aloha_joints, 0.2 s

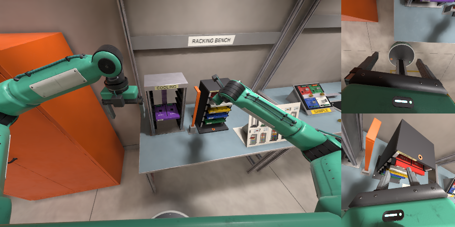R joints 60 49 -54 112 32 -83 10, 697 -297 1140, 75 -14 -64, 37 -72 59, 48. L joints 94 42 -73 118 102 -105 78, 476 159 1211, 0 0 -100, 0 -100 0, 110. Torso joints 731. Base. Camera 139 -3 1528, 73 -2 -68, -3 -100 0
[1.642, 0.733, -1.283, 2.063, 1.779, -1.839, 1.366, 1.00, 1.050, 0.862, -0.942, 1.953, 0.555, -1.457, 0.169, 0.44, 0.731, 0.000, 0.000, 0.000]

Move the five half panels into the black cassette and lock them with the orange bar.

[1.641, 0.734, -1.283, 2.063, 1.780, -1.839, 1.366, 1.00, 1.086, 0.797, -0.906, 1.907, 0.654, -1.572, 0.234, 0.44, 0.731, 0.000, 0.000, 0.000]
